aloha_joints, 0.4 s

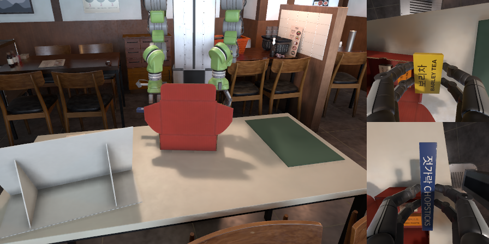R joints -4 -33 67 70 133 130 -43, 416 -180 127, 0 0 -100, -100 0 0, 24, tips 19 -20 147, 18 20 147, -18 19 147, -18 -21 147. L joints -14 -27 59 75 127 138 56, 416 109 140, 0 1 -100, -8 100 1, 53, tips 18 35 147, 18 -35 147, -18 -35 147, -18 34 147. Torso joints 821. Base. Camera 1570 0 622, -90 -4 -44, -4 100 -1
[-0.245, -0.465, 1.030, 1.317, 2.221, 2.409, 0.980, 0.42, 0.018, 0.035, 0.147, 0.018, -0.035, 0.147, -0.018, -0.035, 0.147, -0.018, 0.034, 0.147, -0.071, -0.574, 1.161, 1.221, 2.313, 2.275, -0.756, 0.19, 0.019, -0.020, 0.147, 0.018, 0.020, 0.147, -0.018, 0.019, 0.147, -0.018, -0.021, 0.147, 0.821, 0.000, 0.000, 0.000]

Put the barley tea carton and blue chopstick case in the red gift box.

[-0.238, -0.468, 1.031, 1.319, 2.224, 2.407, 0.974, 0.30, 0.018, 0.031, 0.146, 0.018, -0.029, 0.146, -0.018, -0.028, 0.146, -0.018, 0.029, 0.146, -0.078, -0.574, 1.162, 1.221, 2.308, 2.278, -0.751, 0.07, 0.019, -0.015, 0.145, 0.018, 0.015, 0.145, -0.018, 0.012, 0.145, -0.018, -0.014, 0.145, 0.821, -0.003, -0.016, -0.002]
